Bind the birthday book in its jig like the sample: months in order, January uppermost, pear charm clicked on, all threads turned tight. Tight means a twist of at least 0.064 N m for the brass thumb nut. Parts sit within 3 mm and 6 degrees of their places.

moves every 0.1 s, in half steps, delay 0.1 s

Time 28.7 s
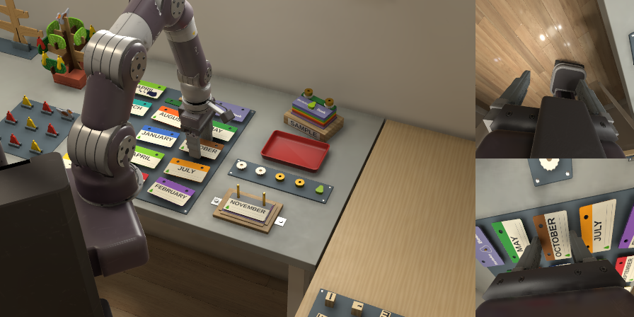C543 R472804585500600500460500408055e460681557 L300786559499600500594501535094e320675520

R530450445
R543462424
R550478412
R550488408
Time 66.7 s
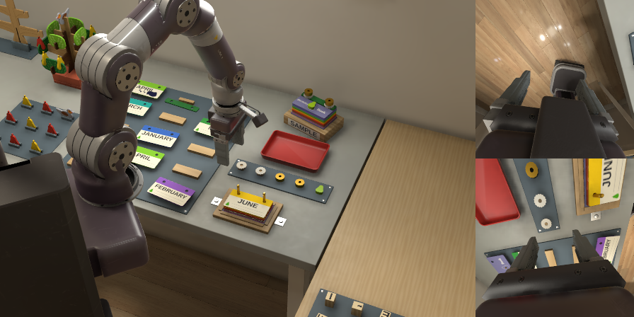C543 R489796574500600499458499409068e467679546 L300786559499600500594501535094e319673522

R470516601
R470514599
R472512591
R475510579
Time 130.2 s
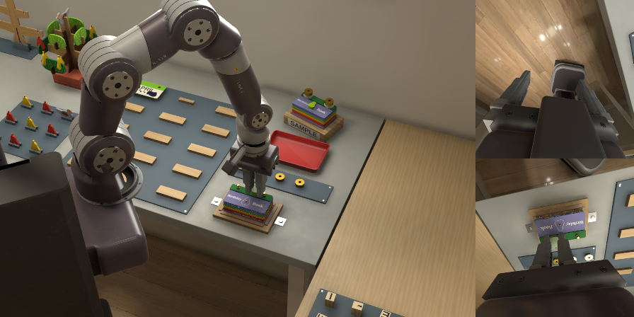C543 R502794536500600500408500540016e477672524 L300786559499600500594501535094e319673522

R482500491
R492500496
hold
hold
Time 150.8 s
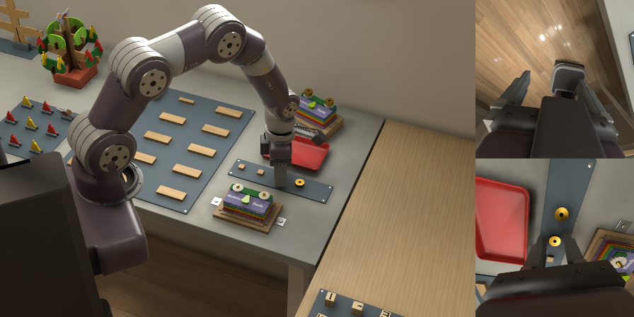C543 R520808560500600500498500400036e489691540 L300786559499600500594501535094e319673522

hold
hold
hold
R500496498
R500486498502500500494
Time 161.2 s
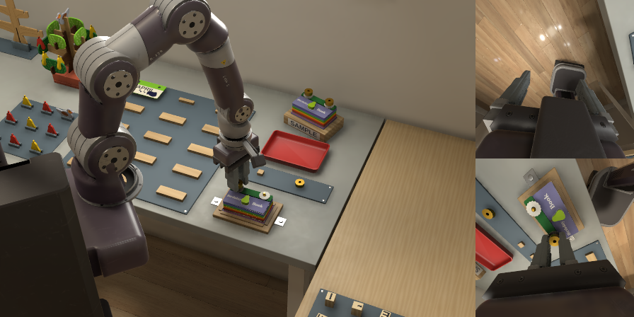C543 R495796543500600500410500455019e474673530 L300786559499600500594501535094e319674522

R498498498502616500500
R498500498502616500500
R500500496502616500500
R498500496500616502500
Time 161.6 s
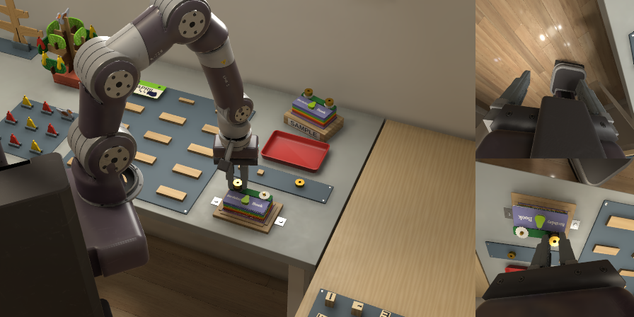C543 R495796543501600500404501527019e474673530 L300786559499600500594501535094e319674522

R498500498500614502500
R498500498500614500500
R498498498502614500500
R498498498502614500500
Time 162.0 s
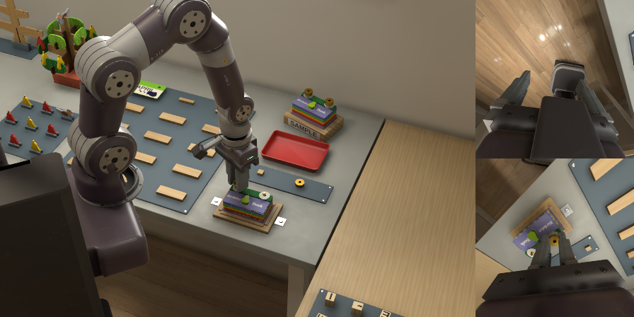C543 R495796543500600500465500594019e474673530 L300786559499600500594501535094e319674522

R498500498502614500500
R498500498502614500500
R498498498502614500500
R498498498502616500500
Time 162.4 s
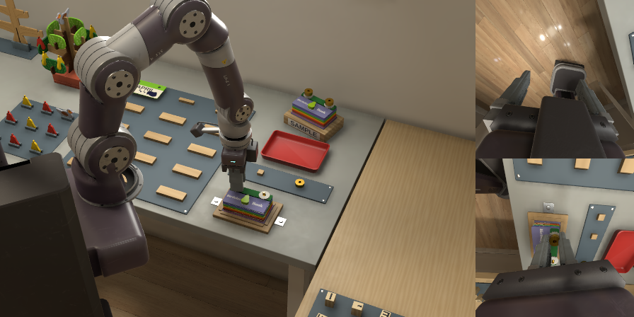C543 R495796543500600500535500594019e474673530 L300786559499600500594501535094e319674522

R498500498502616502500
R498500498502614502500
R498500498500616500500
R498498498500614500500
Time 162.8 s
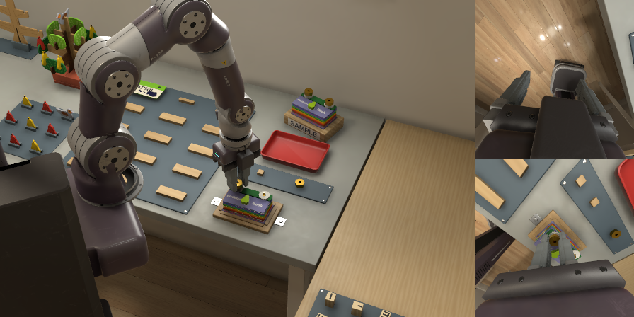C543 R495796543500600500593500537019e474673530 L300786559499600500594501535094e319674522

R500498498500616500500
R500498498502616500500
R500498498502614500500
R500498498500606500500
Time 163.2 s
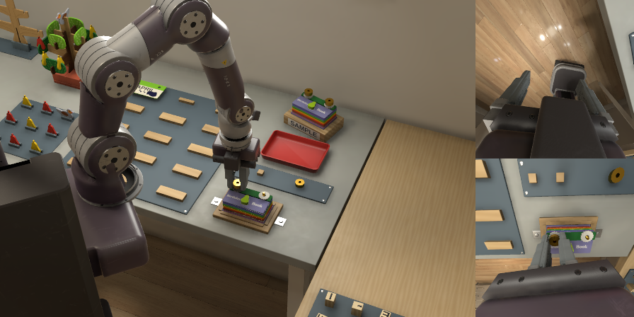C543 R495796543500600500585501447019e474673530 L300786559499600500594501535094e319674522

R500500498500568500500
R500500498500528500500
hold
hold
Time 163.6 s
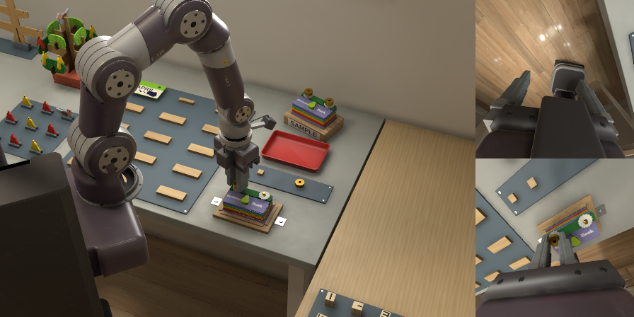C543 R495796543500600500572500430019e474673530 L300786559499600500594501535094e319674522

R500498498500492500510
R500498498500480500500
R500498498500446500500
R500498498500410500500
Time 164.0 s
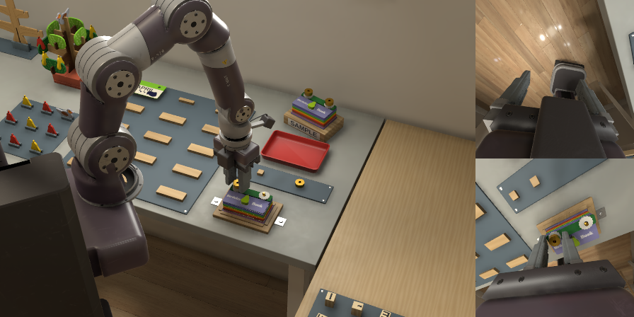C543 R495796543499600500588500452029e474673530 L300786559499600500594501535094e319674522

R500498498500390500500
R498498500500386500500
R498500500500386500500
R500500498500386500500
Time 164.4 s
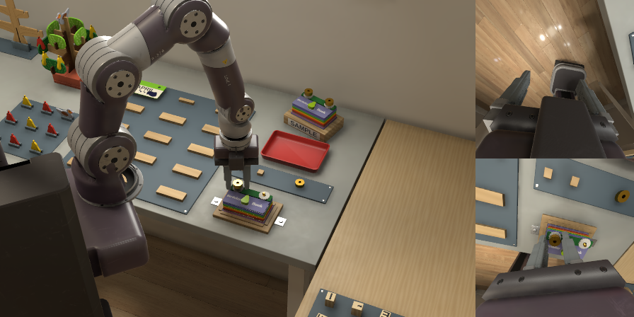C543 R495796543500600499595501532029e474673530 L300786559499600500594501535094e319674522

R500498496500386500500
R500498498500388500500
R500498498500386500500
R500498498500386500500
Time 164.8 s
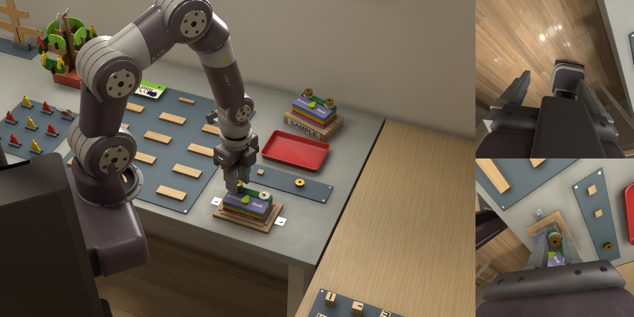C543 R495796543500600499541501591029e474673530 L300786559499600500594501535094e319674522

R500498498500386500500
R500498498500386500500
R498498498500386500500
R498498498500386500500
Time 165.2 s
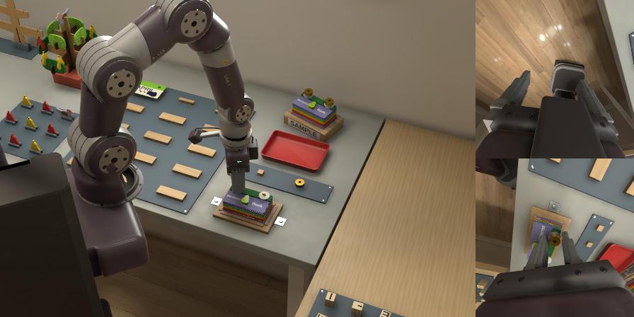C543 R495796543500600500471500596029e474673530 L300786559499600500594501535094e319674522

R500498498500386500500
R500500498500386500500
R500500498500386498500
R498498498500388498500
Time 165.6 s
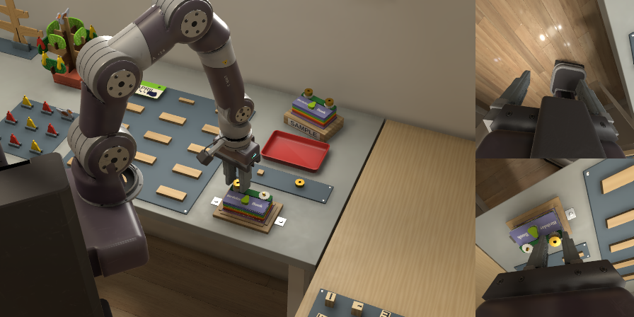C543 R495796543500600500410500543029e474673530 L300786559499600500594501535094e319674522

R498498498500388500500
R498498498500386500500
R500498498500386500500
R500498498500386498500
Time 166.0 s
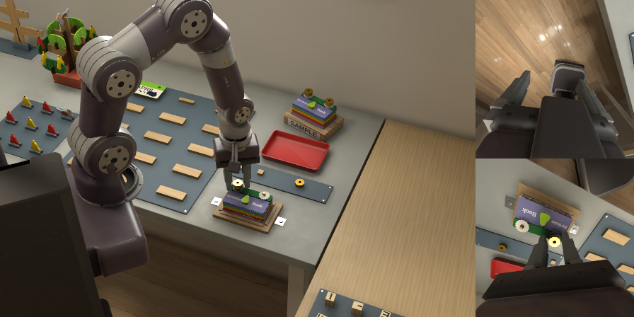C543 R495796543500600500407500463029e474673530 L300786559499600500594501535094e319674522

R500498498500386498500
R500498498500386498500
R500498498498386500500
R498498498498394500500
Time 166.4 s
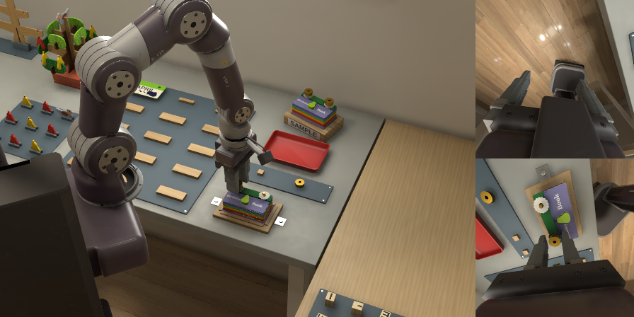C543 R495796543500600500473500404029e474673530 L300786559499600500594501535094e319674522

R498498498500424500500
R500498498502456500486
hold
hold
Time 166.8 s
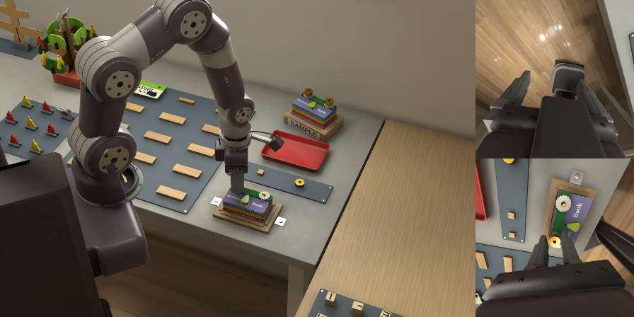C543 R495796543499600500501500400019e474673530 L300786559499600500594501535094e319674522

R498500498500510500500
R498500498500524500500
R498500498500558500494
R498500498500594500500
